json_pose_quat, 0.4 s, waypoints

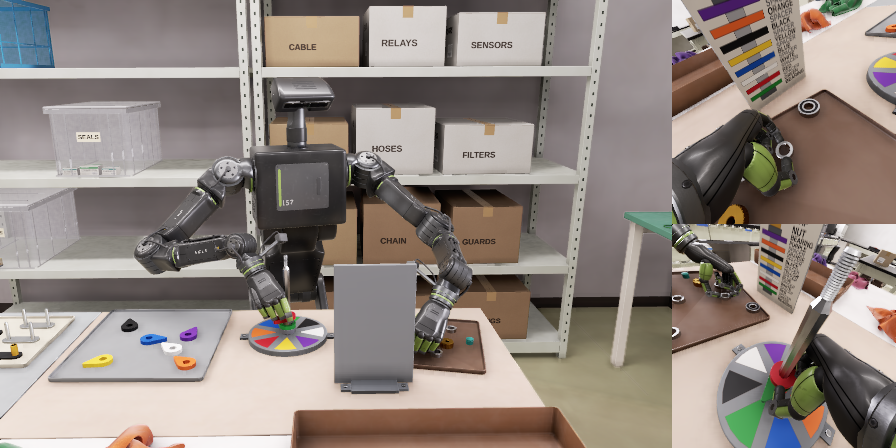R 452 -114 50, -4 37 -93, 99 13 1, 23, tips 18 20 107, 17 73 108, 6 45 64, -10 43 57, -22 41 52. L 607 148 2, -22 -31 -92, -81 58 -1, 13, tips 18 -27 106, 17 -65 108, 6 -45 63, -10 -41 57, -22 -41 52. Base. Camera 1701 -311 642, -93 24 -26, 25 97 0
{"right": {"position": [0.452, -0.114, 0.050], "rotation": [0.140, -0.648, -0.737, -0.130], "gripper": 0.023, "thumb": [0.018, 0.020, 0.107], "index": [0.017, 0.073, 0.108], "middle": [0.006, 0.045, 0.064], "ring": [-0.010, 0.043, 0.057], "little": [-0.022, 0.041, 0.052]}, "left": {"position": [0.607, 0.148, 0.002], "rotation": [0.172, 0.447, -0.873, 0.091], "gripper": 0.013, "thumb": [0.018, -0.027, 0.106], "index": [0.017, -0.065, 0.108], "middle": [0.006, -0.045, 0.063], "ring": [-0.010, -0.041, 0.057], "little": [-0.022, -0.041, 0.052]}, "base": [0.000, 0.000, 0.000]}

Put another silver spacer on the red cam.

{"right": {"position": [0.452, -0.114, 0.046], "gripper": 0.008, "thumb": [0.018, 0.025, 0.106], "index": [0.018, 0.068, 0.107]}, "left": {"position": [0.607, 0.148, 0.001], "gripper": 0.000, "thumb": [0.018, -0.034, 0.103], "index": [0.019, -0.056, 0.104], "middle": [0.006, -0.044, 0.064], "ring": [-0.010, -0.043, 0.056], "little": [-0.022, -0.042, 0.051]}}
